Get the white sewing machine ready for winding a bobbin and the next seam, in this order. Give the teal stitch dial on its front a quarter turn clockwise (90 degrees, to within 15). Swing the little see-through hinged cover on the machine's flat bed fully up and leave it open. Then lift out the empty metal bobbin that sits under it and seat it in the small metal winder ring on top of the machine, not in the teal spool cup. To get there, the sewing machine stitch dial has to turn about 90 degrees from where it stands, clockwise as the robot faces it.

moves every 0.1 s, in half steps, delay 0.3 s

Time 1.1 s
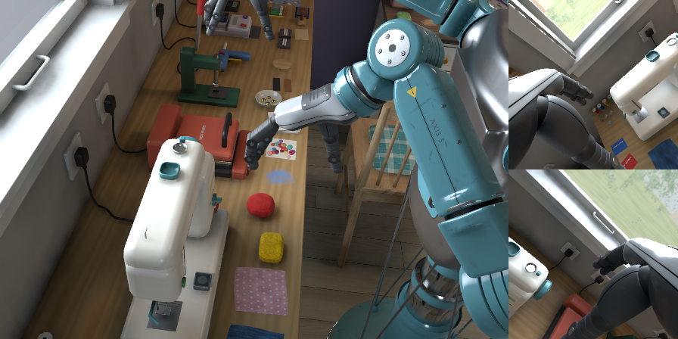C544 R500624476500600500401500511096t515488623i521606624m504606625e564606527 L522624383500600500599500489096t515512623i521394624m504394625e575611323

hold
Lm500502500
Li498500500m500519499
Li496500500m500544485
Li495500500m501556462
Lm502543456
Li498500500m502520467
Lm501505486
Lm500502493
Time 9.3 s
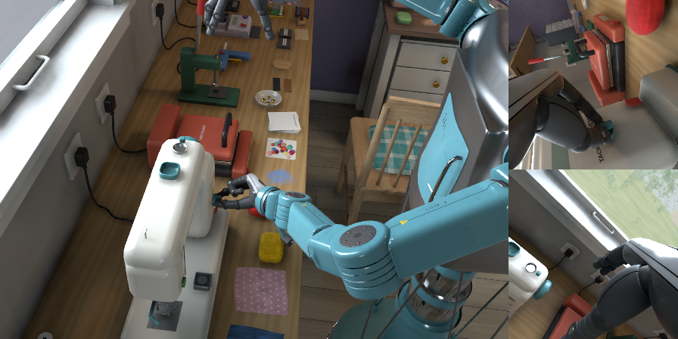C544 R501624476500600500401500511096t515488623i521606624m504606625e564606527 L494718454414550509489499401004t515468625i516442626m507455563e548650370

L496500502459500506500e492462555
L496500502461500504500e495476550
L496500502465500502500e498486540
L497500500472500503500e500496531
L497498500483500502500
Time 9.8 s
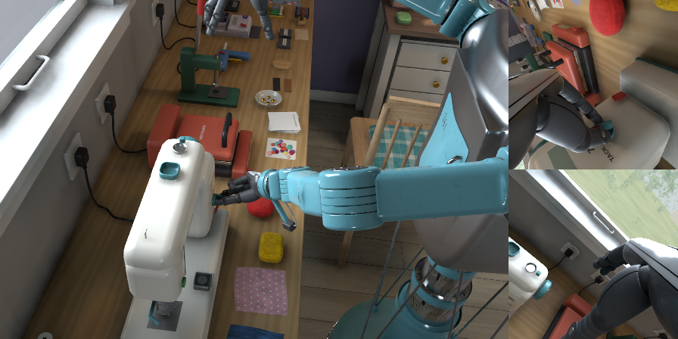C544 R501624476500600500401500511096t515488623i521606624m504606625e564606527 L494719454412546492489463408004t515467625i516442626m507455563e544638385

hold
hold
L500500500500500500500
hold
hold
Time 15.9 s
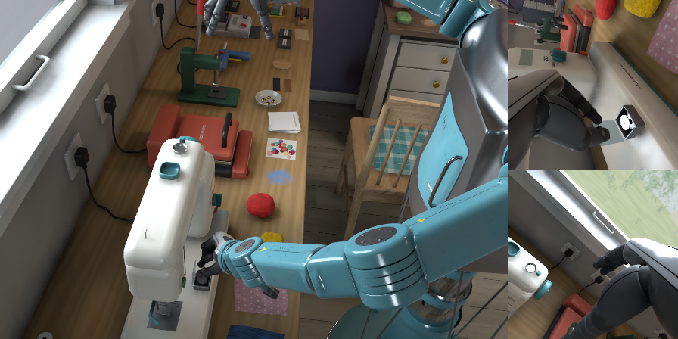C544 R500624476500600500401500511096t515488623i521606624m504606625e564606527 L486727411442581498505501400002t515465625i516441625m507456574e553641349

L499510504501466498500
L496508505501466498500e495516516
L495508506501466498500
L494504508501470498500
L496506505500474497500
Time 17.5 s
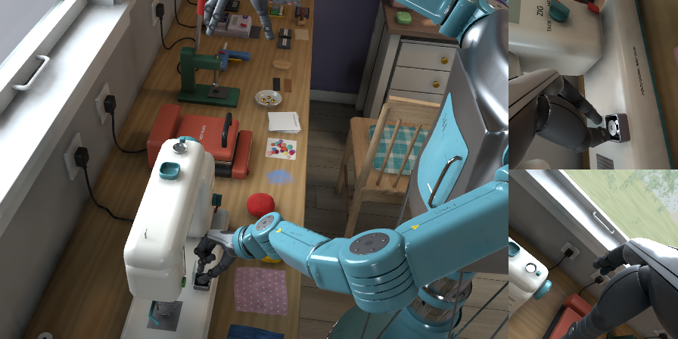C544 R500624476500600500401500511096t515488623i521606624m504606625e564606527 L487731412454584471554500416002t515466625i516441625m506456574e552648355

L500508500
hold
L503504500i500498501
L503504500
Lt500494500i500503501
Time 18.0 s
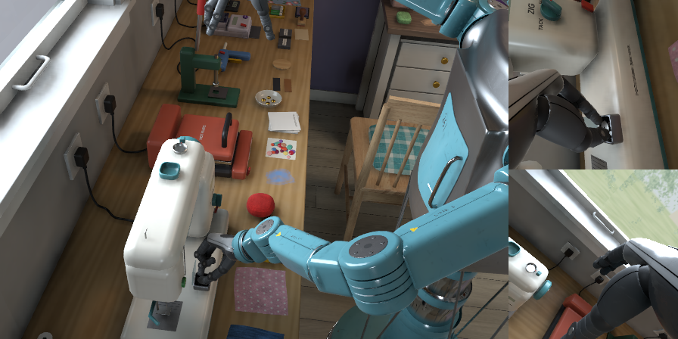C544 R501624476500600500401500511096t515488623i521606624m504606625e564606527 L487734412454584471554501416001t515465625i516443625m506456574e552650355

L502506501i500504500
Lt500494500i501506500
Lt501498499
Lt501494498i501506498m500500499
Lt501492497i501508497m500500497
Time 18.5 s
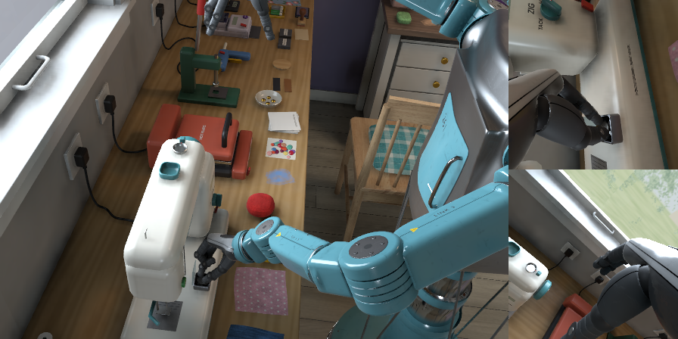C544 R501624476500600500401500511096t515488623i521606624m504606625e564606527 L487734412454584471554501416000t515463625i516444626m506456574e552650355

hold
Lm500500497
Li501506498m500500497
hold
Lm500500497
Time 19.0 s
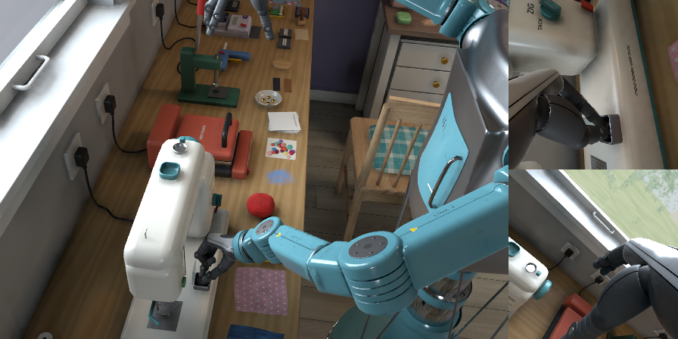C544 R501624476500600500401500511096t515488623i521606624m504606625e564606527 L487734412454584471554501416000t514462625i516447626m507456572e552650355

L500500500
L500498500t502494498i501504498m500500497
L501494498t501495498
L503488500i501503499m500500499
L503482500m500500501
L500480500
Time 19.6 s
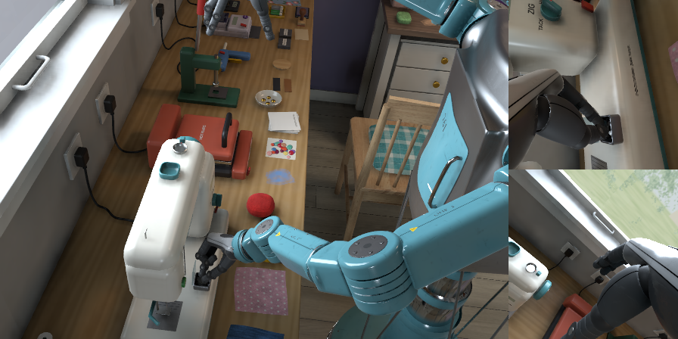C544 R500624476500600500401500511096t515488623i521606624m504606625e564606527 L487734412454584471554500416000t515462624i516447626m507456567e552650355

L500482500t500497500i500504499m500500502
hold
hold
Lm500500501
hold
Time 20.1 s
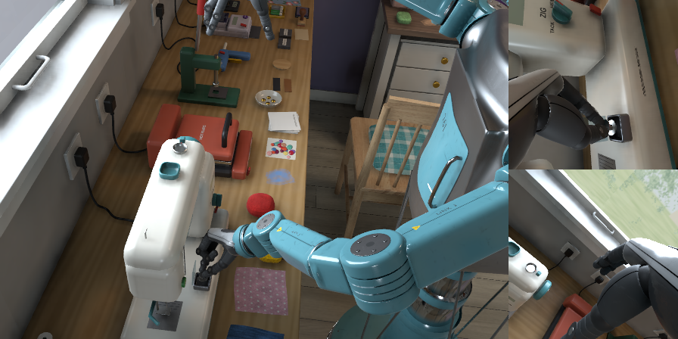C544 R500624476500600500401500511096t515488623i521606624m504606625e564606527 L487730412454584471554500416000t515461624i517446626m507456568e552647354

hold
L498498506501500498500
L497498513
L500498523500500497500
L502500530501500496500
L502502532503500497500
L502504530503500497500
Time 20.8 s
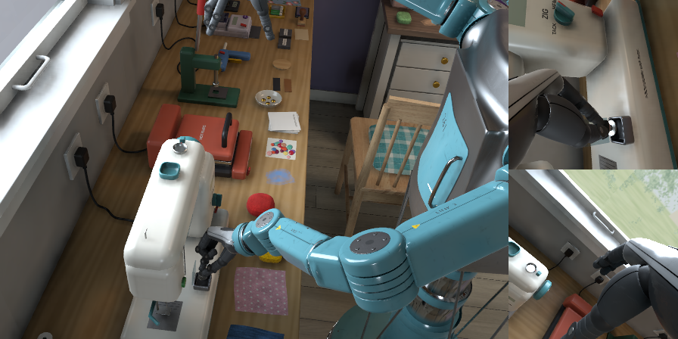C544 R500624476500600500401500511096t515488623i521606624m504606625e564606527 L487729413454584471554500416000t515461625i516447626m507456569e552647355

L503510528504500495500
L501514524
L502518517
L502518510
L502516504
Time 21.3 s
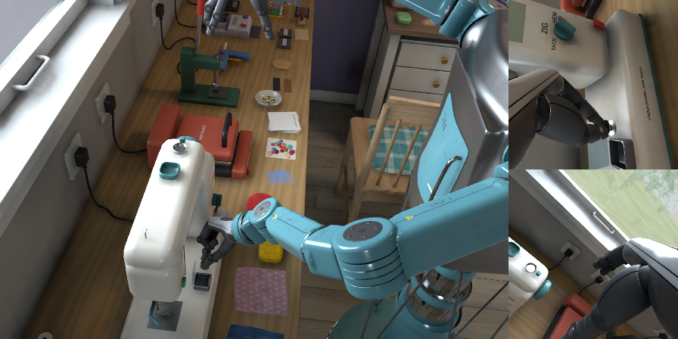C544 R500624476500600500401500511096t515488623i521606624m504606625e564606527 L487730420457586473554500416000t515461625i516447626m507456569e550648360

L500510503
L499506502501500498500
Li501502499m500500501
Lt501501499i500499499m500500502
Lt500507500i499492500m500500504
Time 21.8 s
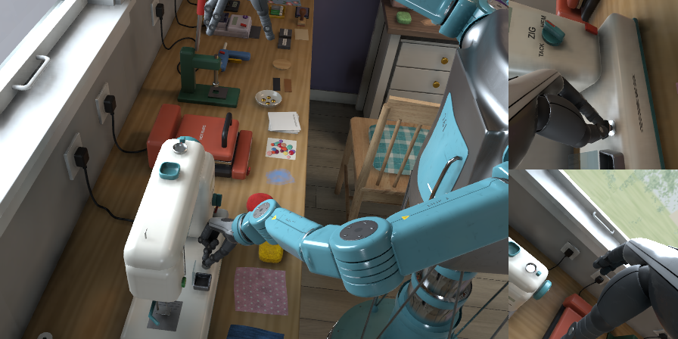C544 R500624476500600500401500511096t515488623i521606624m504606625e564606527 L488734423458587473554500416000t515461625i516447626m507456569e550651363

Lt500511500i498487500m500500504
Lt500511500
hold
Lt500503500i500497500
hold
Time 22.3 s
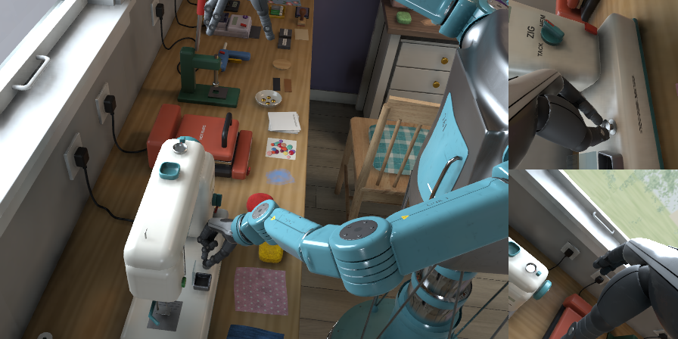C544 R500624476500600500401500511096t515488623i521606624m504606625e564606527 L488735423458587474554500416003t515467625i516441625m507456573e550651363

hold
hold
L500506500499500502500
L499512502
L500512503e498504512
L499508502
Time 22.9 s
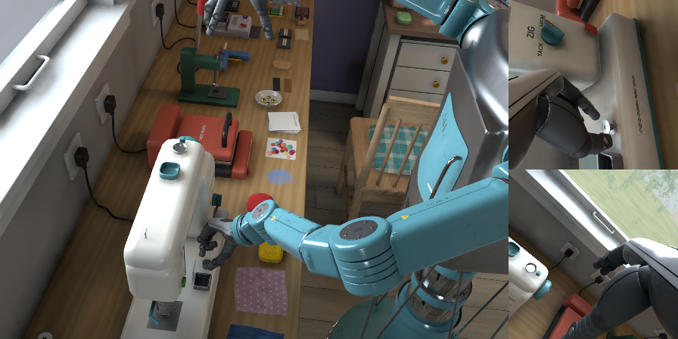C544 R500624476500600500401500511096t515488623i521606624m504606625e564606527 L488735423458587473554500416014t515473625i515433625m507456574e550651363

L500504500
hold
hold
Lt500495500i500503500
Lt500493500i500505500
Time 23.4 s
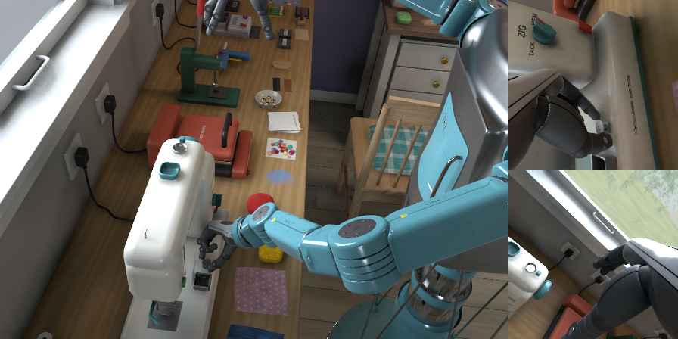C544 R500624476500600500401500511096t515488623i521606624m504606625e564606527 L488737423458587473554500416014t515473625i515433625m507456574e550652365

Li500505500
Lt500494500i500506500
Lt501496499i501504499
Lt501493497i501508497m500501498
Lt501489496i502511496m500500497
hold
